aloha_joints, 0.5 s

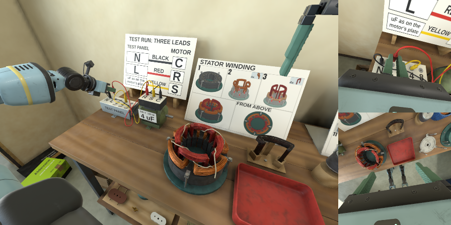R joints 162 13 -99 67 -53 106 -124, 507 -74 361, 0 0 -100, 0 -100 0, 110. L joints -9 100 30 86 86 -26 15, 612 614 118, 81 7 -58, 9 -100 0, 11. Torso joints 358. Base. Camera 207 44 435, 70 40 -59, 50 -87 0
[-0.161, 1.746, 0.517, 1.509, 1.506, -0.460, 0.260, 0.10, 2.826, 0.233, -1.728, 1.165, -0.924, 1.858, -2.169, 1.00, 0.358, 0.000, 0.000, 0.000]

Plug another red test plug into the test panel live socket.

[-0.168, 1.744, 0.511, 1.515, 1.492, -0.449, 0.271, 0.00, 2.825, 0.233, -1.728, 1.166, -0.924, 1.858, -2.169, 1.00, 0.358, 0.000, 0.000, 0.000]
